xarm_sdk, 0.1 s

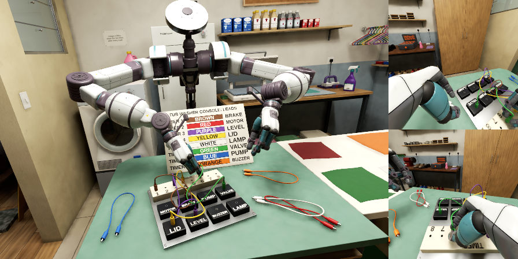R 690 -52 72, 0 52 -86, 100 -1 -1, 0, tips 21 47 153, 24 73 155, 9 56 79. L 748 152 176, 1 -50 -87, -100 0 -1, 14, tips 22 -34 153, 23 -82 155, 9 -54 92. Base. Camera 1442 -127 536, -93 8 -35, 11 99 -7
right.set_servo_cartesian([689.8, -52.0, 72.4, -179.5, -31.1, 89.1])
right.set_gripper_position(0)
right.move_thumb(20.8, 46.5, 153.1)
right.move_index(24.3, 72.8, 155.0)
right.move_middle(8.9, 56.1, 78.8)
left.set_servo_cartesian([748.4, 152.2, 176.4, -179.5, -30.0, -90.3])
left.set_gripper_position(100)
left.move_thumb(21.6, -33.9, 153.3)
left.move_index(22.9, -82.3, 154.9)
left.move_middle(8.9, -54.2, 92.4)
base.move(0.0, 0.0, 0.0)

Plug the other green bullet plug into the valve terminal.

right.set_servo_cartesian([689.7, -52.6, 70.4, -179.4, -31.1, 89.0])
right.move_thumb(24.8, 66.4, 145.9)
right.move_index(27.7, 51.7, 147.1)
right.move_middle(8.8, 56.2, 78.9)
left.set_servo_cartesian([748.6, 152.2, 175.9, -179.5, -30.0, -90.2])
left.set_gripper_position(101)
left.move_thumb(22.1, -33.6, 153.2)
left.move_index(22.9, -82.9, 154.9)
left.move_middle(8.9, -54.2, 92.6)
